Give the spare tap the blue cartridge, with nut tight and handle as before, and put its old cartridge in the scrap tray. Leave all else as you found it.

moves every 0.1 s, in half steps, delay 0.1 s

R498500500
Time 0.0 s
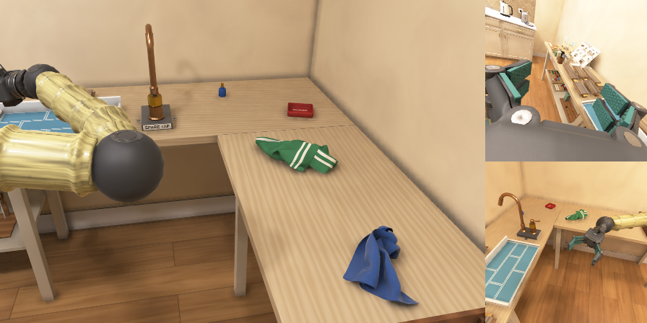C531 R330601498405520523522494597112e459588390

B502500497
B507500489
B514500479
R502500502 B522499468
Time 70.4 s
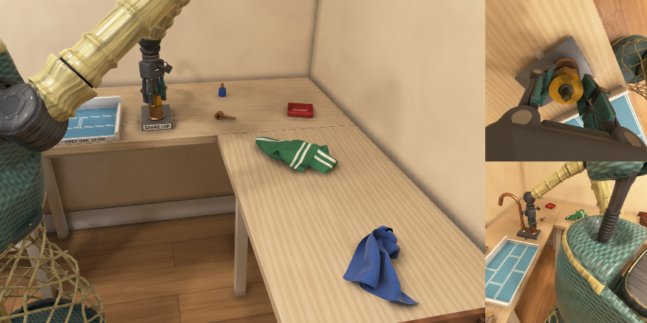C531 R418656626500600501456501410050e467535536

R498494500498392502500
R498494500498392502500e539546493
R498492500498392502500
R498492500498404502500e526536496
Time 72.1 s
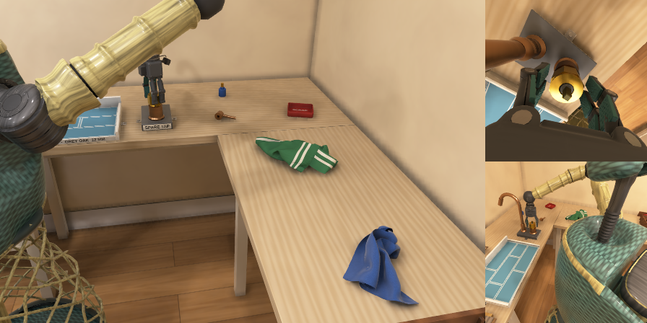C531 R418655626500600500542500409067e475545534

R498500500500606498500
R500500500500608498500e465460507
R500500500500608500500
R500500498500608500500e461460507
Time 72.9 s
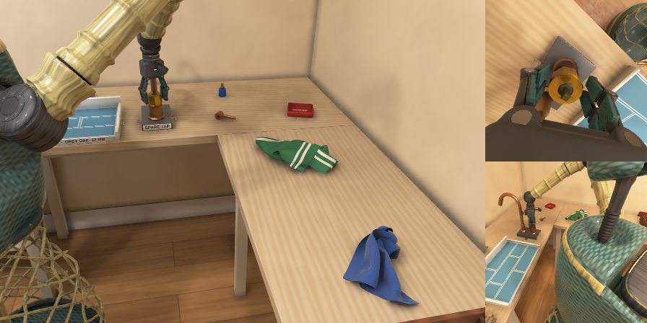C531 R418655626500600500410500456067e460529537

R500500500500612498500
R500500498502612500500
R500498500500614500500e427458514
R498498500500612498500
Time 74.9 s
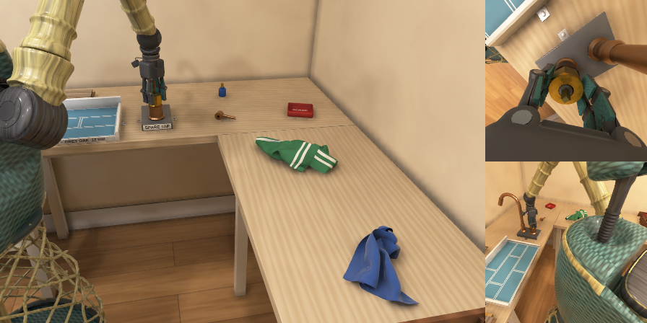C531 R418656626500600500542500591050e408507548

R500500498500384500500
R500498498498384502500
R500498498498384502500e598524478
R498498498498384502500
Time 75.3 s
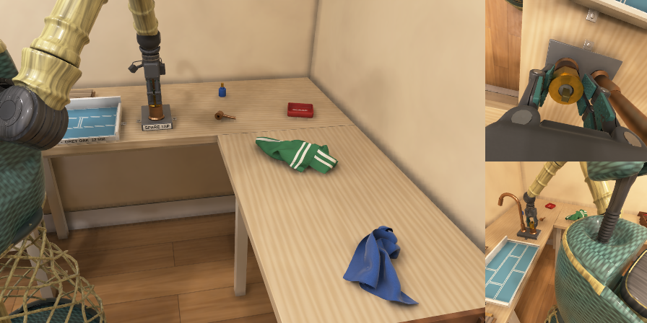C531 R418656626501600501459500591050e427511543

R500498498498384502500e594536480
R500498498498386502500
R500496498498386500500e588544483
R498496498498386500500
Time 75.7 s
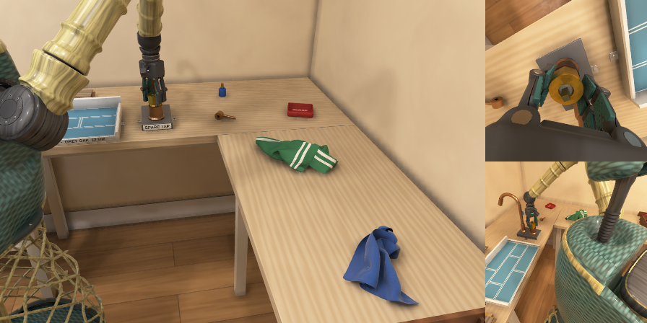C531 R418656626500600500408500538050e441516540

R498496498498386502500
R498496498498388502500e569552486
R498496498498386502500
R498494498498386502500e563554487
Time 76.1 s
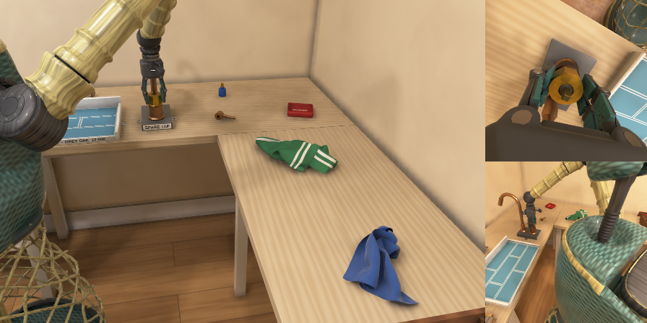C531 R418655626501600500416501446050e460529537

R498494498498388502500
R498494498498390502500
R498494500498392502500e545548492
R498494500498392502500
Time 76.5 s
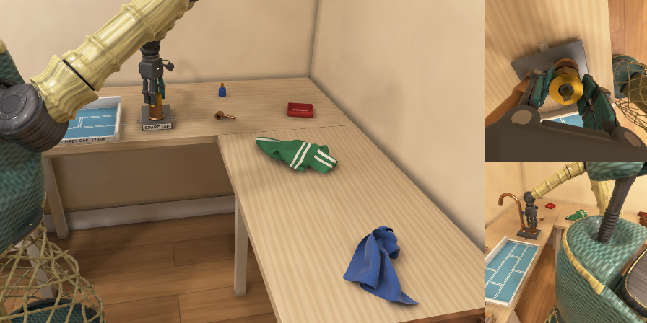C531 R418655626501600501474501403050e468536535

R498492500498392502500e537544493
R498492500498394502500e533542495
R498492500498422502500e522530496
R498492500498464500500
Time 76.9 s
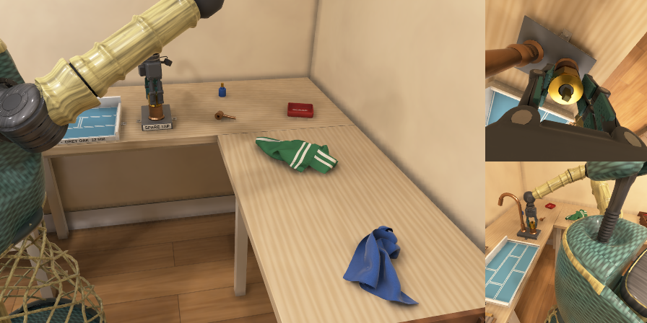C531 R418655626500600501550501413050e476546534

hold
hold
R498492500498500500515
hold
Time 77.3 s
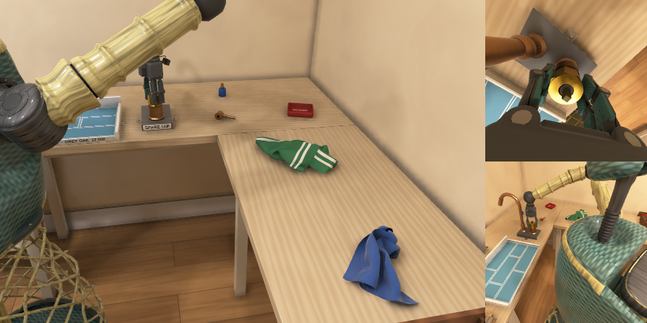C531 R418655626500600500557500418051e477548534

hold
hold
R500504500500510500500
R500502498500548500500
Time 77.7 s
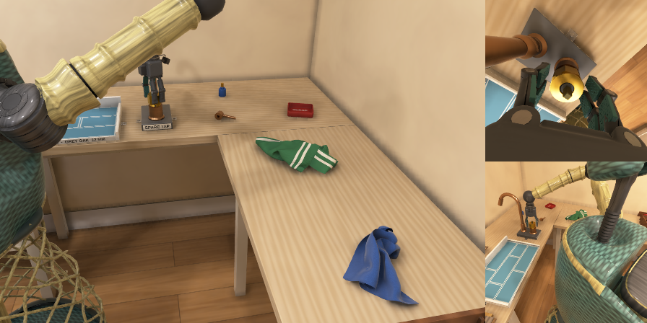C531 R418654626500600500555500416066e477547534

R500500498500586500500e480472502
R498500500500602498500
R498500500500602498500e469464507
R500500500500602500500
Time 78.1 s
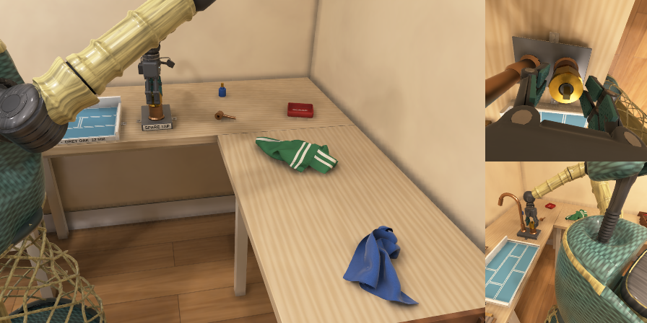C531 R418655626500600500497500400066e473542535

R500500500500604500500
R500500498500604500500e457458508
R498500500500604498500e457460508
R500500500500604498500
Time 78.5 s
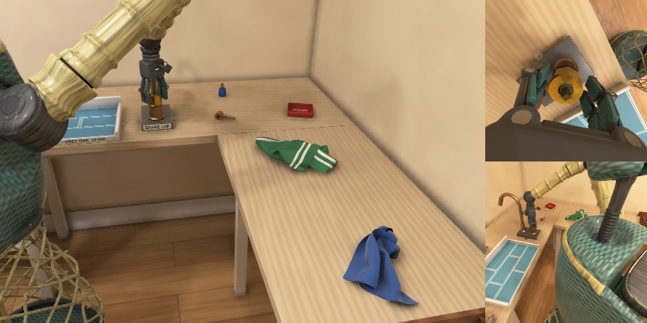C531 R418655626500600500421500439066e463531536

R500500500500604500500
R498498500500604500500e445460511
R498500500500602500500
R500502500500602500500
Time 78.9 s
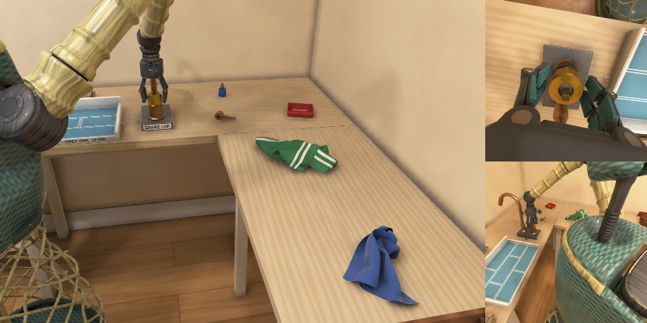C531 R418655626500600500401500513066e450521539

R500500500500602500500e431462514
R498498498500604498500
R500498498500594498460e435470515
R500500500500554500460
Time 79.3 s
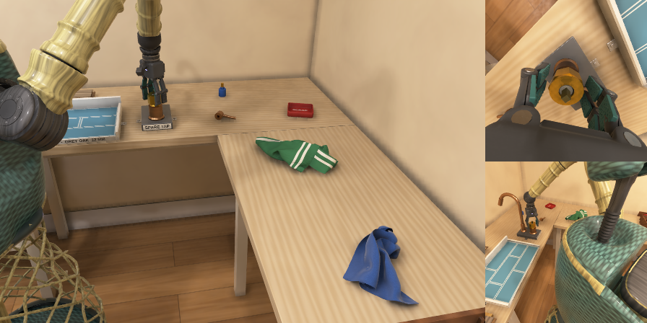C531 R418655625500600500437500578065e435513542

R500502500500518500460
R502502498498502500460
R502502498498488500490
R500502498500450500490
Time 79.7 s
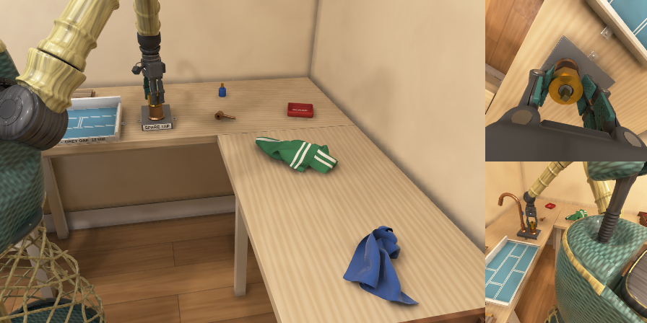C531 R418655626500600500443500582050e433513542

R500500498500414500490
R500500498498398500500e573538486
R500500500498394500500
R500500500500394500500
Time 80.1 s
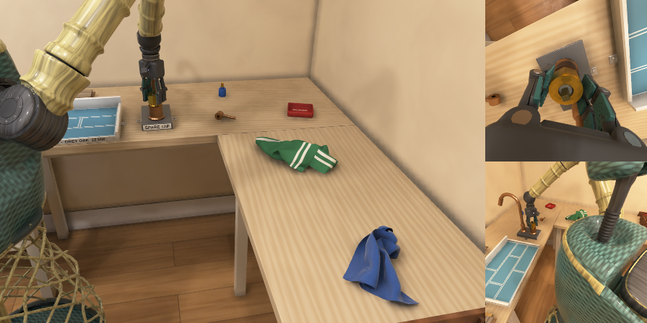C531 R418655626500600500403500524050e448520539

R500498500500394502500e569546486
R500498500500394502500
R500498500500396502500e561550489
R498496500500396502500
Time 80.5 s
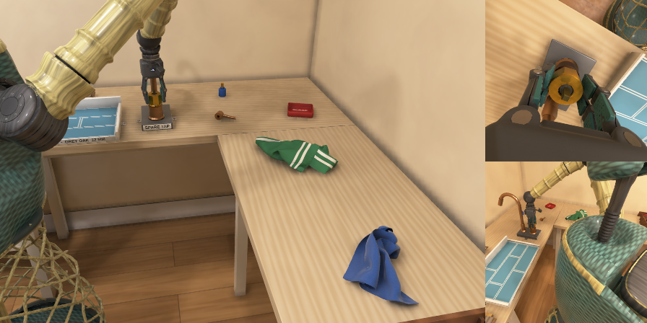C531 R418655626501600500410501456050e458527537

R498496500500396502500e553550490
R498496500498396502500
R498496500498396502500e541546493
R498494500498396502500
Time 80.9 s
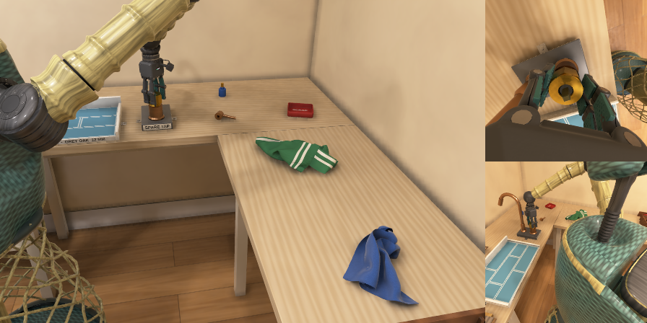C531 R418655626501600501477501403050e471539535

R498494500498398502500e535544495
R498496500498396502500
R498500500500404502500
R498500500500444500500e514522497
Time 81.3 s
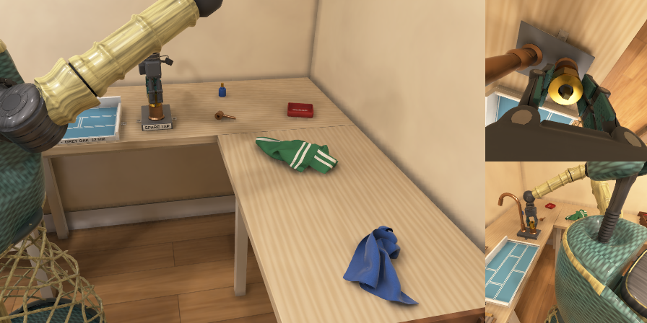C531 R418654626500600500551500414050e477547534

R498498500500482500500
hold
hold
R498480500
